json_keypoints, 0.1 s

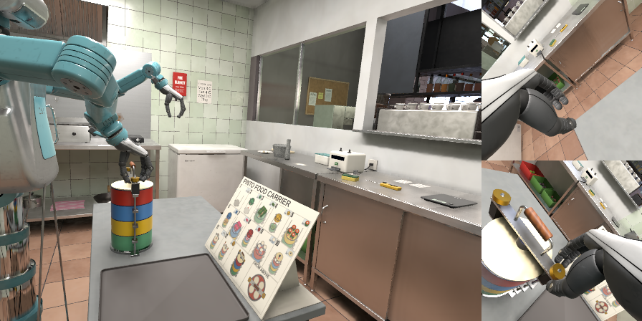R 378 -147 1052, 0 -1 -100, 96 27 -1, 34, tips 15 22 124, 24 71 126, 6 72 125. L 598 250 1258, 0 0 -100, -100 0 0, 28, tips 15 -25 125, 21 -68 126, 4 -69 125. Base. Camera 273 -1104 1279, 45 88 -16, 89 -45 6
{"right": {"points": [378.1, -146.0, 1172.4, 351.3, -154.3, 1052.6, 403.8, -139.7, 1052.3], "thumb": [14.9, 21.9, 124.5], "index": [23.8, 70.9, 125.8], "middle": [6.2, 72.0, 125.4]}, "left": {"points": [597.8, 249.8, 1377.9, 573.8, 250.0, 1257.9, 622.0, 249.9, 1257.9], "thumb": [14.5, -25.2, 124.5], "index": [20.7, -68.2, 125.6], "middle": [4.2, -68.5, 125.5]}, "base": [0.0, 0.0, 0.000]}

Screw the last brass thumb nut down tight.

{"right": {"points": [378.5, -147.0, 1173.9, 354.4, -158.9, 1053.8, 403.3, -135.0, 1054.0], "thumb": [14.4, 22.1, 124.4], "index": [23.8, 70.8, 125.8], "middle": [6.2, 72.0, 125.5]}, "left": {"points": [598.1, 250.1, 1377.5, 574.0, 250.3, 1257.5, 622.4, 250.2, 1257.6], "thumb": [14.7, -24.7, 124.5], "index": [20.7, -68.3, 125.6], "middle": [4.2, -68.7, 125.5]}, "base": [0.1, 0.0, 0.000]}
